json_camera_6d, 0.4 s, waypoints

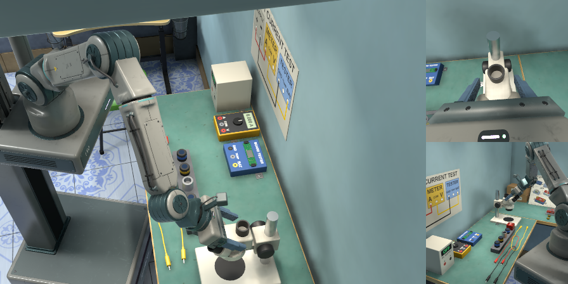R 57 220 1211, 69 37 63, 19 74 -64, 76. Camera 2056, 1 -66 -75
{"arm": {"position": [0.057, 0.220, 1.211], "rotation": [0.702, -0.561, -0.439, 0.192, 0.742, -0.642], "gripper": 0.076}}

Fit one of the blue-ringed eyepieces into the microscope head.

{"arm": {"position": [0.021, 0.172, 1.205], "rotation": [0.667, -0.635, -0.390, 0.309, 0.711, -0.631], "gripper": 0.076}}
